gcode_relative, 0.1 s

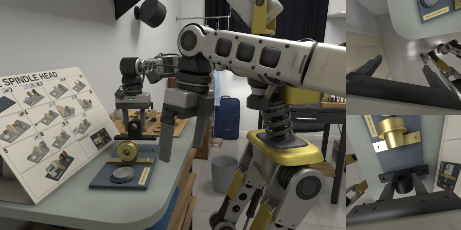R 464 -49 962, 0 0 -100, 98 -20 0, 44. L 353 320 1031, 15 0 -99, -68 -73 -10, 110. Base. Camera 427 793 1229, -11 -96 -26, -99 12 -2

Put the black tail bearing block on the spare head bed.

T1 G91 G1 X0.5 Y0.0 Z-2.6 A0.0 B0.0 C0.0 S33.3
